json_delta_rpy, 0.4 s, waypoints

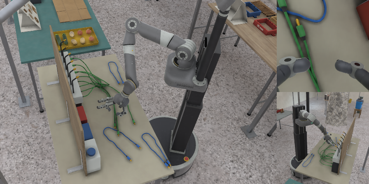R 480 269 865, 38 28 -88, 92 -7 37, 44, tips 0 -35 158, 30 114 166, 0 32 160, -30 125 157. Base. Camera 231 1498 2454, 5 -68 -73, -98 -17 9

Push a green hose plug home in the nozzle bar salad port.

{"arm": {"position": {"x": 1.0, "y": 4.2, "z": -4.7}, "rotation": {"roll": 0.0, "pitch": 0.2, "yaw": 0.0}, "thumb": {"thumb_x": 0.0, "thumb_y": 0.0, "thumb_z": 0.1}, "index": {"index_x": 0.0, "index_y": 4.7, "index_z": -4.0}, "middle": {"middle_x": 0.0, "middle_y": 0.1, "middle_z": -0.1}, "ring": {"ring_x": 0.0, "ring_y": -0.5, "ring_z": 0.7}}}
